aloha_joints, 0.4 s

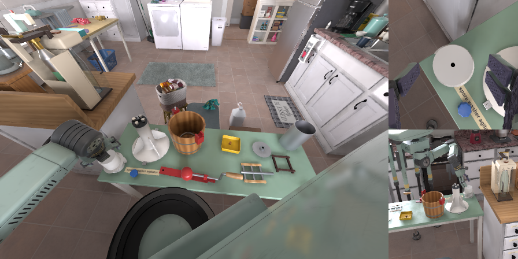R joints -97 97 82 140 107 80 -72, 609 182 752, 44 21 -88, 43 -90 0, 95. Torso joints 496. Base. Camera 224 -34 1219, 56 -28 -78, -45 -90 0
[-1.685, 1.698, 1.433, 2.451, 1.863, 1.393, -1.261, 0.79, 0.496, 0.000, 0.000, 0.000]

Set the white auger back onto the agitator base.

[-1.665, 1.651, 1.553, 2.433, 1.987, 1.355, -1.272, 0.79, 0.496, 0.000, 0.000, 0.000]
